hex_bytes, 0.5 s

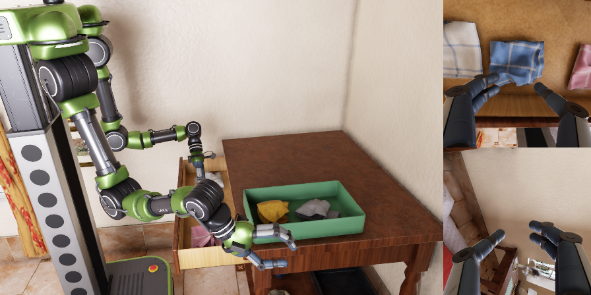R 121 578 604, 94 32 -13, 33 -94 8, 40, tips 0 -29 146, 12 28 146, -12 28 147. L -138 807 1323, 8 100 -6, 8 -7 -99, 57, tips 0 37 145, 12 -37 146, -12 -37 146. Base. Camera 1542, -2 43 90, 100 5 0

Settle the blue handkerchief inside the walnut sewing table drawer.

800800800800800800AFA80080080080080080080080080076C7BC92A8917A480488A80085B8188007DD8088007DD808800800800
